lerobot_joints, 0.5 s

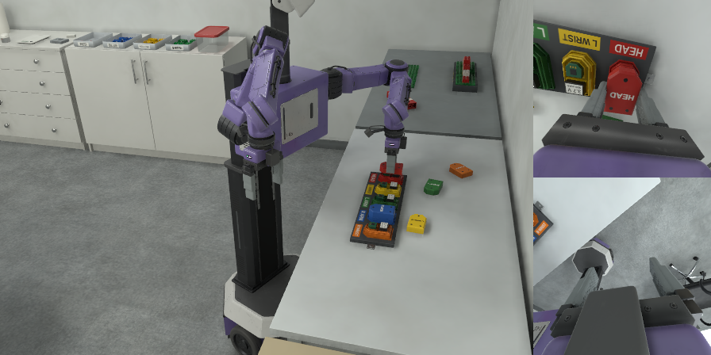R joints 162 -17 -49 111 50 -85 -31, 372 -445 1069, 0 0 -100, 0 -100 0, 94. L joints 89 69 84 133 53 103 -123, 372 219 852, 0 0 -100, -42 91 0, 51. Torso joints 680. Base. Camera 1239 -1333 1778, -61 63 -48, 74 67 -5
{"right_j1.pos": 161.9, "right_j2.pos": -16.7, "right_j3.pos": -49.3, "right_j4.pos": 110.9, "right_j5.pos": 50.4, "right_j6.pos": -84.6, "right_j7.pos": -31.1, "right_grip.pos": 100, "left_j1.pos": 89.2, "left_j2.pos": 69.0, "left_j3.pos": 83.9, "left_j4.pos": 133.1, "left_j5.pos": 53.1, "left_j6.pos": 102.8, "left_j7.pos": -122.9, "left_grip.pos": 54, "t1.pos": 680.3, "forward.pos": 0.0, "left.pos": 0.0, "turn_left.pos": 0.0}

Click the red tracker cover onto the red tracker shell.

{"right_j1.pos": 161.9, "right_j2.pos": -16.8, "right_j3.pos": -49.3, "right_j4.pos": 110.9, "right_j5.pos": 50.4, "right_j6.pos": -84.6, "right_j7.pos": -31.1, "right_grip.pos": 100, "left_j1.pos": 87.8, "left_j2.pos": 68.9, "left_j3.pos": 82.9, "left_j4.pos": 132.5, "left_j5.pos": 52.0, "left_j6.pos": 100.8, "left_j7.pos": -122.3, "left_grip.pos": 44, "t1.pos": 680.3, "forward.pos": -0.2, "left.pos": 0.0, "turn_left.pos": 0.0}
